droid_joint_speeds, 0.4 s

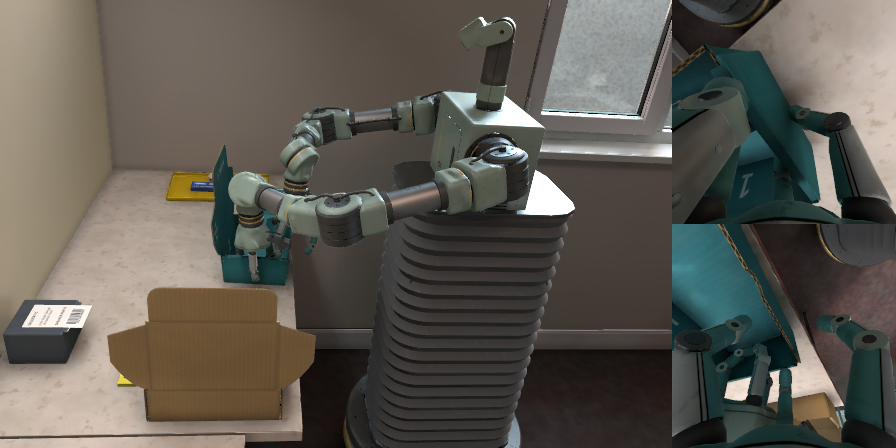R joints 77 14 -85 96 -137 103 107, 482 27 861, 7 13 -99, -53 84 7, 85, tips 0 -49 147, 42 25 147, -45 28 144. L joints 76 15 -86 68 -129 102 108, 562 67 809, -8 -6 -99, 3 100 -7, 6, tips 0 13 146, 6 -8 142, -7 -8 142. Torso joints 339. Base. Camera 547 1366 1627, -12 -88 -46, -99 9 8

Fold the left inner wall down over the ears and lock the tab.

[-0.03, 0.01, -0.01, -0.02, -0.01, -0.04, -0.01, 0.47, 0.000, 0.000, 0.000, 0.000, 0.000, 0.000, 0.005, -0.008, 0.006, 0.00, -0.01, 0.00, -0.03, 0.01, 0.00, -0.02, 1.00, 0.000, 0.000, 0.000, 0.000, 0.000, 0.000, 0.000, 0.000, 0.000, -0.001, 0.000, 0.000, 0.000]
